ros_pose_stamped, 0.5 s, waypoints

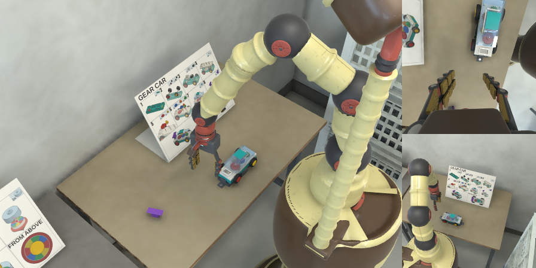R 452 135 122, -1 -1 -100, -99 -17 1, 75. Base. Camera -193 903 1446, 43 -50 -75, -76 -64 -1
pose: {position: {x: 0.4520, y: 0.1353, z: 0.1218}, orientation: {x: 0.765, y: -0.644, z: 0.000, w: 0.006}}
gripper: {position: 0.0748}
base: {forward: 0.0000, left: 0.0000, turn_left: 0.000}

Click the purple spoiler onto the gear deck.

pose: {position: {x: 0.5007, y: 0.3119, z: 0.1074}, orientation: {x: 0.829, y: -0.560, z: -0.004, w: 0.002}}
